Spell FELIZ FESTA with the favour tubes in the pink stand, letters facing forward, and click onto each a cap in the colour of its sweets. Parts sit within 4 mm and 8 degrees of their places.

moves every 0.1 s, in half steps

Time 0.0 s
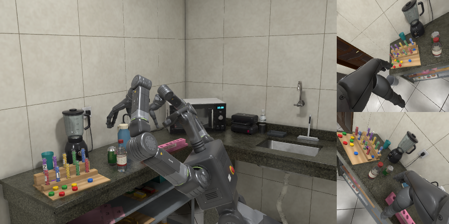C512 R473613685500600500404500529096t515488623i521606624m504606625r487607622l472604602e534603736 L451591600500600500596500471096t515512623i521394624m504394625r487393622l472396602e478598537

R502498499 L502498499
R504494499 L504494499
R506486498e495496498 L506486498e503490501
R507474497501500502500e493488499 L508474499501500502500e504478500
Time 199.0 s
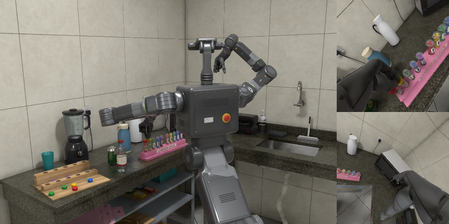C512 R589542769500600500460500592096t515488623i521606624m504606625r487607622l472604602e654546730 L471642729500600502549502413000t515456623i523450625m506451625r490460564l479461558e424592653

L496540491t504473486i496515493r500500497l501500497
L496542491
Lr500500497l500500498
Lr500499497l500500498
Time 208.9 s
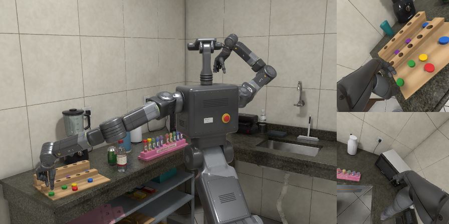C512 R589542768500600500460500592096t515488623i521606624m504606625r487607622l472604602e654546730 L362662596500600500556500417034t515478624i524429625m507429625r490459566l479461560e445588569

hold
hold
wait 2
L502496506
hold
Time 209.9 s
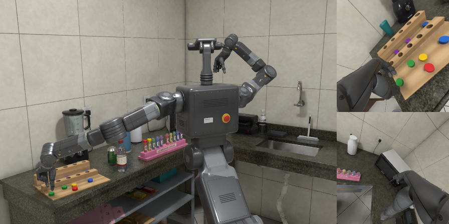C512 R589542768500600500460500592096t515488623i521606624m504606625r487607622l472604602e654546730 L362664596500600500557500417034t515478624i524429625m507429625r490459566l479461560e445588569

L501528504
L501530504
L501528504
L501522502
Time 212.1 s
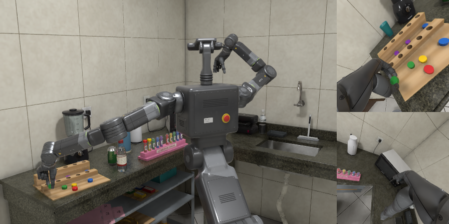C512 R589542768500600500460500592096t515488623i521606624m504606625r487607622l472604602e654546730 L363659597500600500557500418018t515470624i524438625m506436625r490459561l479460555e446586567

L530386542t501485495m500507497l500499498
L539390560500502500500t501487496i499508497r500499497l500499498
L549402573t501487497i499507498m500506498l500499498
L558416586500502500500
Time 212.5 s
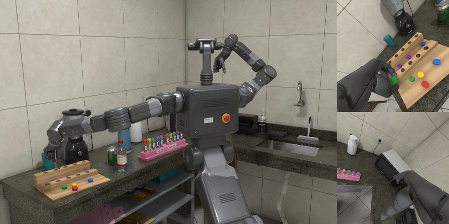C512 R589542768500600500460500592096t515488623i521606624m504606625r487607622l472604602e654546730 L370638608500600499556500417019t515471624i524438625m506437625r490459558l479459552e452573561

L564430595t501486496r500499499l500499499
L571442601500502500500
L571452603t500488497r499499499
L574462604502502499500r499499499
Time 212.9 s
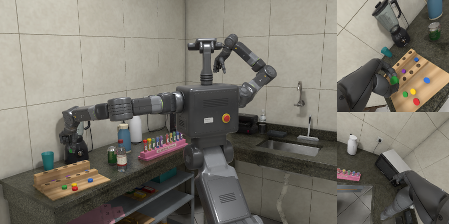C512 R589542768500600500460500592096t515488623i521606624m504606625r487607622l472604602e654546730 L384626627499600499555500417019t515471624i524437625m506436625r490458557l478458551e455563559

L577470607t500489497i499507498
L578476609502502499500i499506498
L578482609501502497500t501489497m500505498
L580486608499502498500
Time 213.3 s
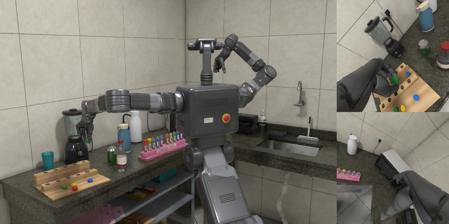C512 R589542768500600500460500592096t515488623i521606624m504606625r487607622l472604602e654546730 L399621648499600500554500416019t515471624i524438625m506436625r490457556l478458551e451556563

L582490607500502500500e454504536
L583494605502502499500
L583496605
L583500605501502497500
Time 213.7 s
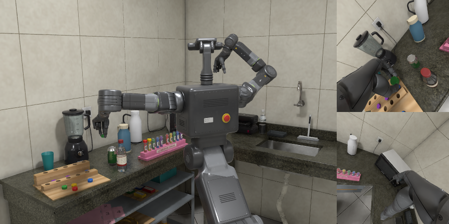C512 R589542768500600500460500592096t515488623i521606624m504606625r487607622l472604602e654546730 L416620669499600500552500415019t515471624i524438625m506436625r490457556l478458551e441558572

L585502604
L586504601500502500500
L589504602
L588504601500502500500
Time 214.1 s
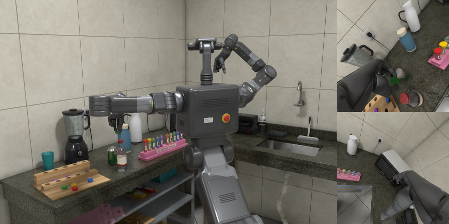C512 R589542768500600500460500592096t515488623i521606624m504606625r487607622l472604602e654546730 L433620689499600500551500414019t515471624i524438625m506436625r490457556l478458551e426567591

L588506601t501488497m500506498
L590508600500502500500
L591510599e480556665
L591514597500502500500e495544659
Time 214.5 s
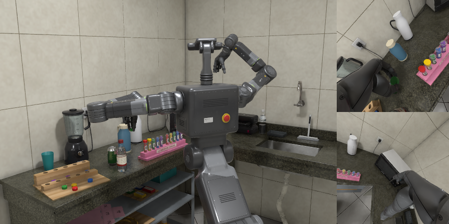C512 R589542769500600500460500592096t515488623i521606624m504606625r487607622l472604602e654546730 L451622709500600500550500414019t515471624i524438625m506436625r490457556l478458551e418579623

L590518595
L590526591500502500500
L589532587
L578542576500502500500
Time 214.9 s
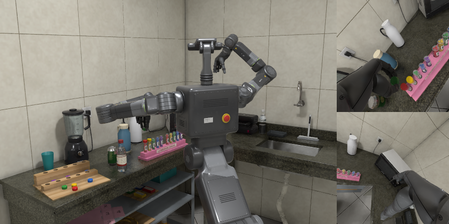C512 R589542769500600500460500592096t515488623i521606624m504606625r487607622l472604602e654546730 L469627728500600499550500413019t515471624i524438625m506436625r490457556l478458551e423588652

L565548565
L540546540502502499500
L520540518e516518519
L506524504
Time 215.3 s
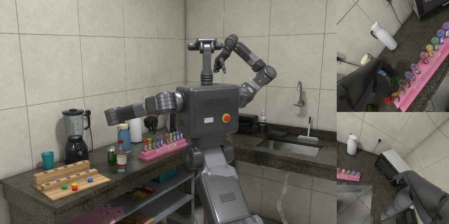C512 R589542769500600500460500592096t515488623i521606624m504606625r487607622l472604602e654546730 L478636737500600499549499413019t515471624i524438625m506436625r490457556l478458551e430594664

hold
hold
hold
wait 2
L497498497
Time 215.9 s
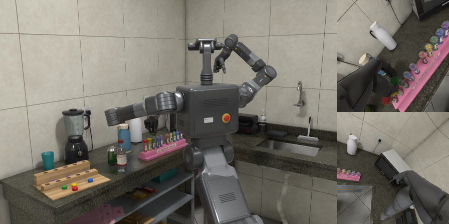C512 R589542769500600500460500592096t515488623i521606624m504606625r487607622l472604602e654546730 L478638738500600500548500413019t515471624i524438625m506436625r490457556l478458551e430594664

L496498495
hold
hold
hold
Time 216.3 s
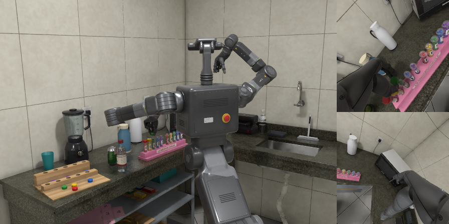C512 R589542769500600500460500592096t515488623i521606624m504606625r487607622l472604602e654546730 L478638737500600500548500413019t515471624i524438625m506436625r490457556l478458551e429594664

L499510496
L500520496
L499524496
L499522498
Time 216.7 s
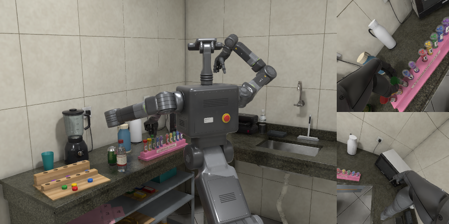C512 R589542769500600500460500592096t515488623i521606624m504606625r487607622l472604602e654546730 L478642737500600500548500413019t515471624i524438625m506436625r490457556l478458551e430596663

L499520498
L501516497
L499510498
L499508498t502487497i499505499
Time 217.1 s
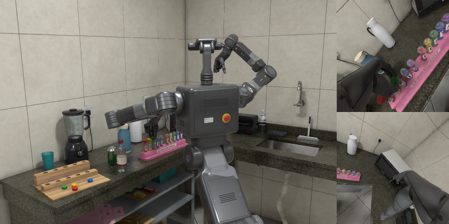C512 R589542769500600500460500592096t515488623i521606624m504606625r487607622l472604602e654546730 L478645737500600500548500413019t515471624i524438625m506436625r490457556l478458551e430597663

hold
hold
hold
Lt500494499i500503499m500503499
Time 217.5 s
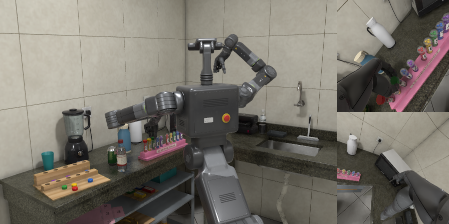C512 R589542769500600500460500592096t515488623i521606624m504606625r487607622l472604602e654546730 L478645737500600500548500413019t516471624i524437626m506436625r490457556l478458551e430598663

L497500499502500499500t499500500i500501500m500501500
Lt500501500i500499500m500499500
Lt500501500i500498500m500498500
Lt500502500i500497500m500497500
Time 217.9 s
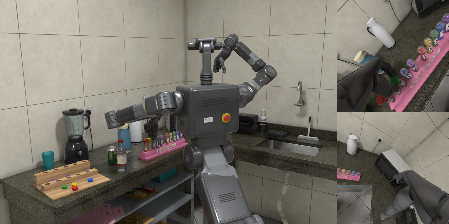C512 R589542769500600500460500592096t515488623i521606624m504606625r487607622l472604602e654546730 L478645737500600500548500413023t516473625i524435626m506434625r490457556l478458551e430598662

L499496496t500502500i500497500m500497500
L493482494t500503500i500496500m500497500r500500501
L488466492t500502500r500502504l500500503
L489472494r500501504l500501504
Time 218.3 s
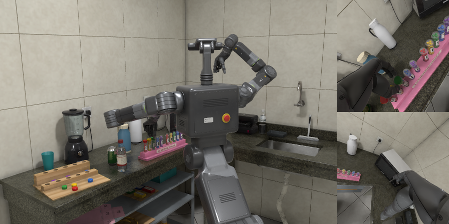C512 R589542769500600500460500592096t515488623i521606624m504606625r487607622l472604602e654546730 L477641736500600501548500412029t516476625i524431626m506431625r490459559l478458553e429596661

L494488496r500501507l501502506
Lt499500500r500501505
Lr500501505l500500502
Lr500500502l500500502
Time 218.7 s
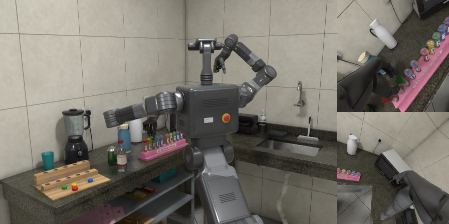C512 R589542769500600500460500592096t515488623i521606624m504606625r487607622l472604602e654546730 L476641736500600500548500413030t515476625i524431626m506431625r490460565l478460558e429596661

Lt500494500i500506500m500505500r500500502l500501502
L499498498
Lt500494500i500507500m500505500
Lt500495500i500507500m500506500
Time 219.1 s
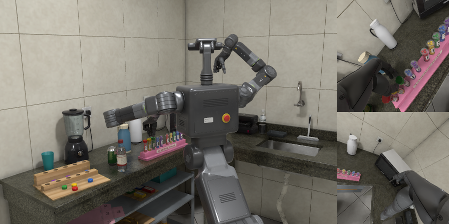C512 R589542769500600500460500592096t515488623i521606624m504606625r487607622l472604602e654546730 L476641736500600500548500413018t515470625i524438626m506436626r490460566l478461559e429596661

Lt500495500i500507500m500505500
Lt500495500i500507500m500506500
Lt500495500i500507500m500506500
Lt500494500i500506500m500506500
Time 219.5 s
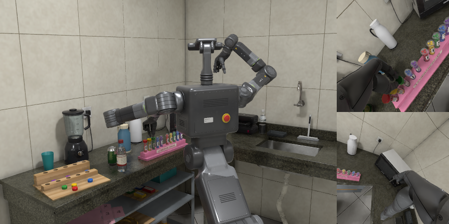C512 R589542769500600500460500592096t515488623i521606624m504606625r487607622l472604602e654546730 L476641736500600500548500413003t515464625i524446626m506444626r490460566l478461559e429596661

Lt500494499m500506499
Lt500494500i499503499m500505500
L499502498t500492497i498505498m500504498r500500499
L500508500t502483493i497509496m499508496r500500497l501499498
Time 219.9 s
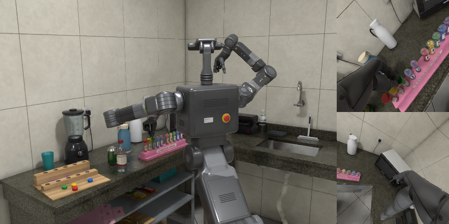C512 R589542769500600500460500592096t515488623i521606624m504606625r487607622l472604602e654546730 L476641736500600500548500413000t515458624i523450625m507449625r490460566l478461559e429596661

L499516498t502482492m499508495l501499497
L499520496t501490497i499505498m499505498r500500497l501499497
L497526493498500501500t501491497m500504498r500500497l501500498e499504496
L496532491t503481491i497510495m499509495r500500497l500500498
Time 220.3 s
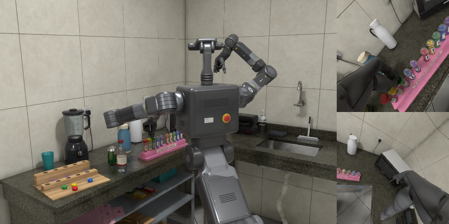C512 R589542768500600500460500592096t515488623i521606624m504606625r487607622l472604602e654546730 L476642736500600502548502413000t515456624i524451625m506450625r490460562l479460556e429596661

L496534491t504472485i496514493m499513492r500500497l500500498
Lr500500497l500500498
Lr500499497l500499498
Lt506474487l500499498
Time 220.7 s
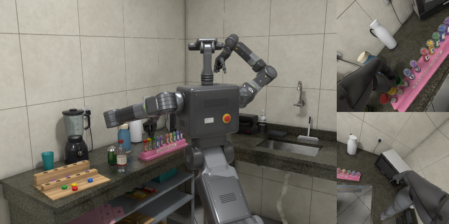C512 R590542768500600500460500592096t515488623i521606624m504606625r487607622l472604602e654546730 L476642736500600503548502412000t513455623i520452624m504451624r490459559l478460553e428596660

Lr500499498l500499498
L497528493
L499512496t505485493i500507497m501505496r500500501l500500501
L498494501t503505500i502488502m501491500r500500504
L504490505t502519502i503479502m501485501r500501508l500501504
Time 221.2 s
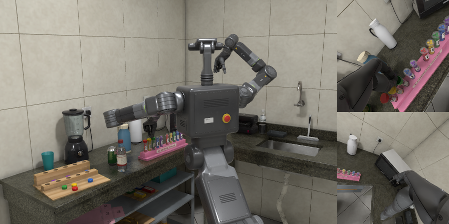C512 R589542769500600500460500592096t515488623i521606624m504606625r487607622l472604602e654546730 L476642736500600501548501413000t514455622i522449625m505448624r490459559l478459553e428596661

L509490507t501521502i501484501m501482502
Li501488499
L504496500r500500502l500500502
hold
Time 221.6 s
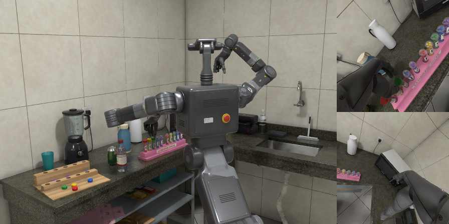C512 R589542769500600500460500592096t515488623i521606624m504606625r487607622l472604602e654546730 L478641737500600500548500413029t515475624i523431625m506431626r490460565l478460556e429596663

L499498498i500499500
Ll501500502
Ll501501502
Ll501501502
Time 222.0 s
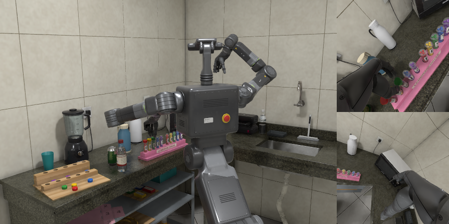C512 R589542769500600500460500592096t515488623i521606624m504606625r487607622l472604602e654546730 L478641737500600500548500412031t515476624i523430625m506430626r490460566l479461559e430596663

L499504498
L499514498
L499522498
L501520497
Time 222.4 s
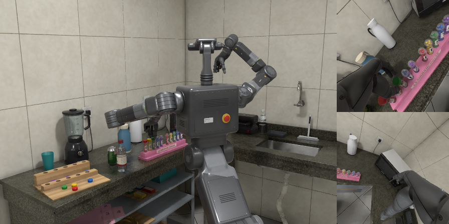C512 R589542769500600500460500592096t515488623i521606624m504606625r487607622l472604602e654546730 L478644737500600500548500412031t515476624i523430625m506430626r490460566l479461559e430597663

L499514498
L499506498502500499500
hold
hold
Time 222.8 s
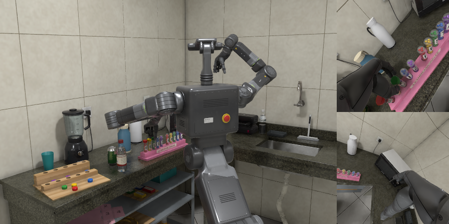C512 R589542769500600500460500592096t515488623i521606624m504606625r487607622l472604602e654546730 L478645737500600501548501412031t515476624i523430625m506430626r490460566l479461559e430598662

hold
Lt500495500i500504500m500506500
hold
Lt500495500i500504500m500506500
Lt500496500i500504500
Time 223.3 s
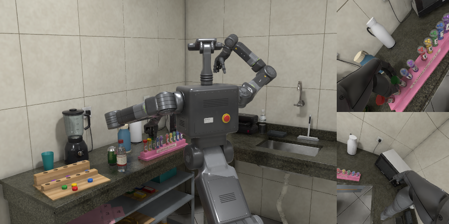C512 R589542769500600500460500592096t515488623i521606624m504606625r487607622l472604602e654546730 L478645737500600501548500412022t515472625i523434625m506436626r490460566l479461559e430598662

Lt500500499i500504500m500501499
Lt501494498i500502499m500504498r500500499
Lt501484495i499505498m500508496r500500497l500500498
Lt502482495i499505498m500508497
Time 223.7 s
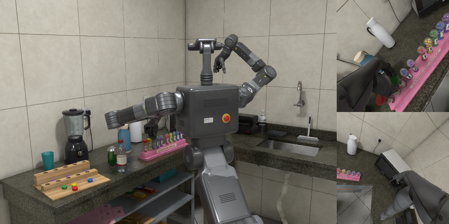C512 R589542769500600500460500592096t515488623i521606624m504606625r487607622l472604602e654546730 L478645737500600501548500412019t515470624i523435625m506437625r490460564l479461558e430598662

L499494498i499506498r500500497l501500497
L499490496t501485496i499507498r500500497
L497484497498500501500r500500497l501499497
L497484499t500486496r500500497
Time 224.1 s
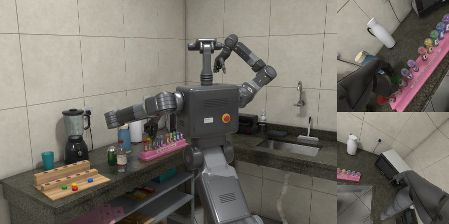C512 R589542769500600500460500592096t515488623i521606624m504606625r487607622l472604602e654546730 L478644737500600500548500412019t516470624i523435625m506437625r490460561l479460555e430597662

L499486498500500500500
Lt500487496i499506498r500499497l500500498
hold
Lt501488497i499505499l500500498
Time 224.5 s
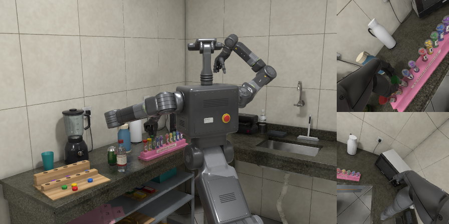C512 R589542769500600500460500592096t515488623i521606624m504606625r487607622l472604602e654546730 L478642737500600500548500412019t515470624i523435625m506437625r491459558l479460553e430597662

Lm500507498r499499498l500499498
hold
L499504498500502500500r499499499
L499510498500506500500
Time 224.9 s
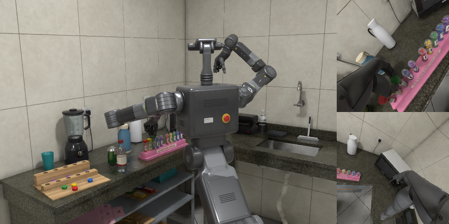C512 R589542769500600500460500592096t515488623i521606624m504606625r487607622l472604602e654546730 L478643737500600500548500412019t516470624i523435625m507437625r490459556l479459551e430597662

L499514498500508500500t500488497r500498499l500499500
L499514498500508500500
hold
hold
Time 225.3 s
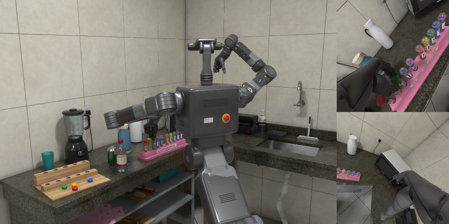C512 R589542769500600500460500592096t515488623i521606624m504606625r487607622l472604602e654546730 L478645737500600500544500410019t515470624i523435625m507437625r490457556l478458551e429598661

hold
L499502498t500494499i500503500m500503499
Lt500499500i500501500m500501500
Lt500501500i500499500m500499500
L499504498t500501500i500498500m500498500
Lt500502500i500497500m500497500e497494499
L497496499t500502500i500497500m500497500
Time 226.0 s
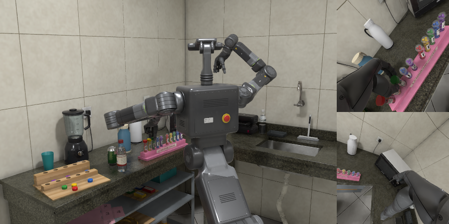C512 R589542769500600500460500592096t515488623i521606624m504606625r487607622l472604602e654546730 L478646737500600500544500410024t515473625i524433625m507435626r490457556l478458551e429598661

L497476499502500499500t500505500i500495500m500494500r500502504l501502502
L497458497i500497500r500501504l500501503
L488432487r500502507l501502505
L474416474499500498500l500501504
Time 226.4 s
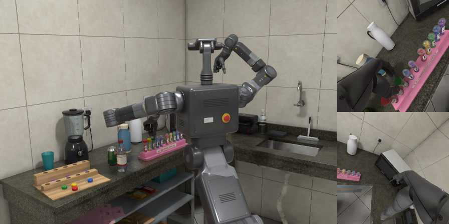C512 R589542769500600500460500592096t515488623i521606624m504606625r487607622l472604602e654546730 L477639736500600501544500410033t515477625i524429625m507429626r490459560l478460554e428594661

L451414448r500500503
L430424427r500500502l500500502
L415444411500502500500r500500502e456446373
L410460405l500500502
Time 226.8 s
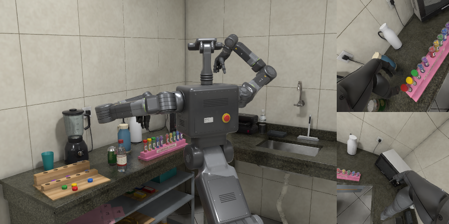C512 R589542769500600500460500592096t515488623i521606624m504606625r487607622l472604602e654546730 L464624724501600500543500410034t515478625i524429625m507429626r490459564l478460558e420584644

L409472401r500500502
L410478398l501500501
L411486396
L413492395
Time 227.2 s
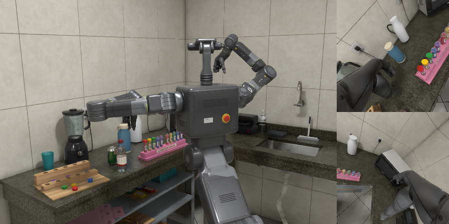C512 R589542769500600500460500592096t515488623i521606624m504606625r487607622l472604602e654546730 L446620703501600501543500410034t515478625i524429625m507429626r490459566l479461559e419575611

L414494394
L416498392
L417504391500502500500e580444373
L420510392e583452391
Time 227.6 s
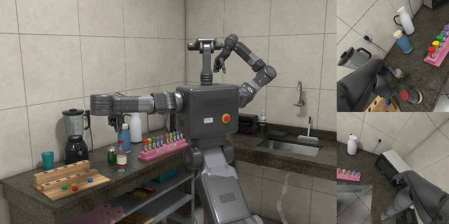C512 R589542768500600500460500592096t515488623i521606624m504606625r487607622l472604602e654546730 L430620682501600500542500409034t515478625i524429625m507429626r490459566l479460559e432562581

L422516391e582460413
L424524391e576464431
L428534391e566474445
L432544394e553488459
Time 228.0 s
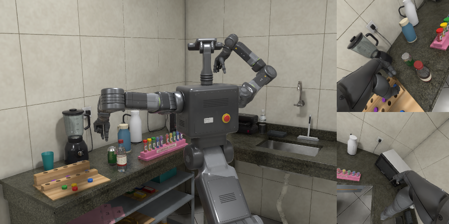C512 R589542768500600500460500592096t515488623i521606624m504606625r487607622l472604602e654546730 L414624660501600501542501409034t515478625i524429625m507429626r490459566l479460559e448555566

L436560401498502501500e536506471
L442576409e522522478
L452594424e504536490
L462606438
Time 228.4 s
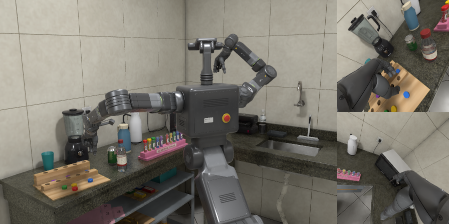C512 R589542768500600500460500592096t515488623i521606624m504606625r487607622l472604602e654546730 L403639641501600501542500409034t515478625i524429625m507429626r490459566l479460559e453559561

L474610457
L485602474
L494580490
L499554496
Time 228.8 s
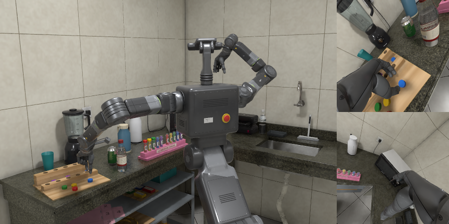C512 R589542768500600500460500592096t515488623i521606624m504606625r487607622l472604602e654546730 L399660634501600501541500409034t515478625i524429625m507429626r490459566l479460559e449568563

L500526500
L501508502
hold
hold
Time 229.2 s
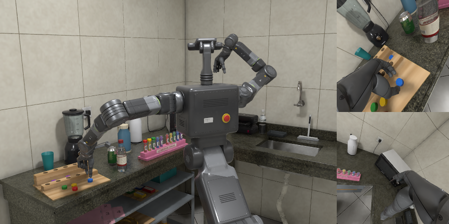C512 R589542768500600500460500592096t515488623i521606624m504606625r487607622l472604602e654546730 L399663634501600500541500409034t515478625i524429625m507429626r490459566l479460559e448569564

hold
hold
hold
L502498506
hold
